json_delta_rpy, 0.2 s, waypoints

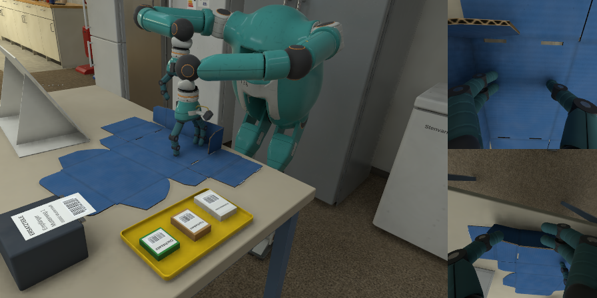R 474 -114 91, 12 -1 -99, -18 98 -3, 58, tips 0 -38 136, 12 37 137, -12 37 137. L 601 59 19, -1 1 -100, 100 1 -1, 80, tips 0 49 145, 12 -48 147, -12 -48 146. Base. Camera 1242 632 443, -74 -51 -45, -59 80 7

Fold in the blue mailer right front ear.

{"right": {"position": {"x": 9.9, "y": -9.0, "z": -33.9}, "rotation": {"roll": 0.1, "pitch": -0.1, "yaw": 0.2}, "thumb": {"thumb_x": 0.0, "thumb_y": 0.4, "thumb_z": 0.6}, "index": {"index_x": 0.0, "index_y": 0.4, "index_z": 0.1}, "middle": {"middle_x": 0.0, "middle_y": 0.5, "middle_z": 0.2}}, "left": {"position": {"x": -0.3, "y": 0.1, "z": -9.3}, "rotation": {"roll": 0.4, "pitch": -1.0, "yaw": 0.1}, "grip": 0.64, "thumb": {"thumb_x": 0.0, "thumb_y": -0.4, "thumb_z": 0.0}, "index": {"index_x": 0.0, "index_y": 0.3, "index_z": 0.0}, "middle": {"middle_x": 0.0, "middle_y": -0.3, "middle_z": 1.2}}}
